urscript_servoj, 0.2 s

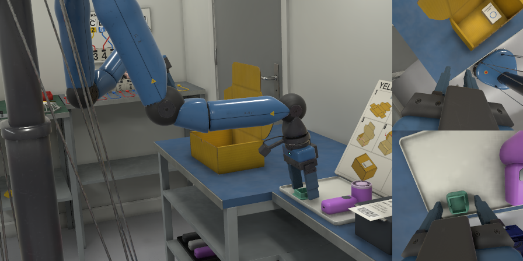R joints 12 13 78 1 -82 -8, 540 -309 24, 16 -1 -99, -7 -100 0, 78. L joints 31 -7 134 21 -112 -71, 387 314 212, 35 -18 -92, -74 -65 -16, 35. Torso joints 809. Base. Camera -206 -1534 534, 34 91 -23, 93 -36 -6
servoj([0.2109, 0.2236, 1.3587, 0.0233, -1.4227, -0.1410]) # right
rq_move(43) # right
servoj([0.5416, -0.1294, 2.3367, 0.3673, -1.9611, -1.2412]) # left
rq_move(160) # left
set_torso([0.809])
set_base([0.000, 0.000, 0.0000])

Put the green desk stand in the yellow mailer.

rq_move(152) # right
servoj([0.5406, -0.1292, 2.3366, 0.3667, -1.9610, -1.2406]) # left
